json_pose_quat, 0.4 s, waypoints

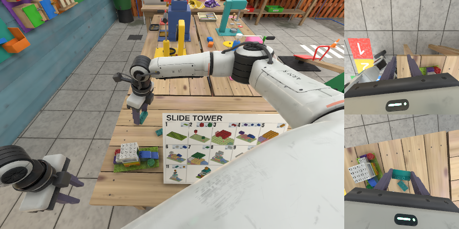R 557 -104 122, 16 13 -98, 67 -75 1, 63. L 380 200 78, 0 0 -100, 93 -36 0, 40. Base. Head -29 50. Camera 137 -37 611, 56 -31 -77, -48 -88 0
{"right": {"position": [0.557, -0.104, 0.122], "rotation": [0.034, -0.929, -0.355, -0.101], "gripper": 0.063}, "left": {"position": [0.380, 0.200, 0.078], "rotation": [0.002, -0.826, -0.564, 0.000], "gripper": 0.040}, "base": [0.000, 0.000, 0.000], "head": [-0.502, 0.876]}

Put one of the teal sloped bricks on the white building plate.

{"right": {"position": [0.468, -0.011, 0.144], "rotation": [0.054, -0.849, -0.518, -0.091], "gripper": 0.053}}
